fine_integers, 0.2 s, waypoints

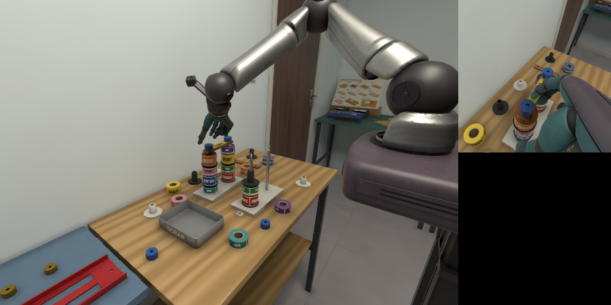R 601 48 1052, 46 11 -88, 22 -98 -1, 68, tips 15 5 125, 24 88 125, 7 88 125, -10 40 66, -21 39 59. Base. Camera 61 599 1283, 59 -73 -35, -78 -63 0
60051,4812,105176,-29718,-3213,-7532,6822,1474,488,12458,2394,8827,12540,652,8794,12517,-1009,4007,6611,-2133,3949,5910,0,0,0

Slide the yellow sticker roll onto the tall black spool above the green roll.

66223,7384,104091,-30074,-1964,-7758,6795,1480,497,12461,2391,8846,12540,649,8812,12519,-1020,4029,6570,-2101,3953,5914,-1,-4,0
